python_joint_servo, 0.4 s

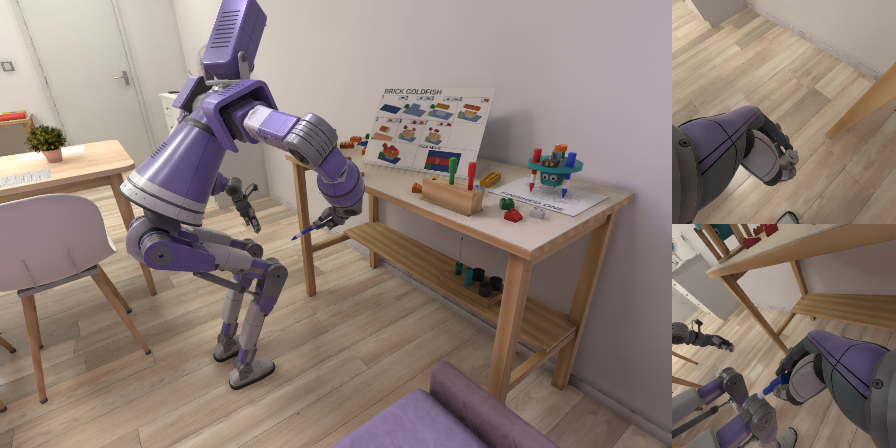R joints 57 92 -71 115 146 -36 -34, 269 -242 637, -54 63 -56, 84 44 -32, 11, tips 15 34 124, 23 60 125, 6 59 125, -10 43 56. L joints -5 35 -9 119 5 -58 108, 254 253 452, 10 -50 -86, -33 -83 45, 18, tips 15 -28 124, 24 -61 126, 6 -61 125, -10 -42 56. Torso joints 231. Base. Camera -316 -1212 1168, 51 75 -43, 81 -59 -6
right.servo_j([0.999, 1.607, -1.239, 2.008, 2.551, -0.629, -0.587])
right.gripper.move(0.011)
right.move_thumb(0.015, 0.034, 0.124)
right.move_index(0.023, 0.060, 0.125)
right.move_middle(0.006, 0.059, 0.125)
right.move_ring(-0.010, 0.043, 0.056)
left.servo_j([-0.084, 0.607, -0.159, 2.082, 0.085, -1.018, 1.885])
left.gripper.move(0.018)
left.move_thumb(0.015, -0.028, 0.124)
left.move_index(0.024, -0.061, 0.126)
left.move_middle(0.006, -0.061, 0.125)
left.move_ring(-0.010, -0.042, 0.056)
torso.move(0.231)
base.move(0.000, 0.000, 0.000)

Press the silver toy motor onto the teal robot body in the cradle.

right.servo_j([0.888, 1.579, -1.142, 1.979, 2.526, -0.645, -0.554])
right.gripper.move(0.000)
right.move_thumb(0.015, 0.049, 0.119)
right.move_index(0.021, 0.051, 0.122)
right.move_middle(0.006, 0.052, 0.121)
left.servo_j([-0.098, 0.525, -0.109, 2.062, 0.100, -1.038, 1.778])
left.gripper.move(0.003)
left.move_thumb(0.017, -0.043, 0.120)
left.move_index(0.022, -0.051, 0.123)
left.move_middle(0.006, -0.055, 0.123)
torso.move(0.272)
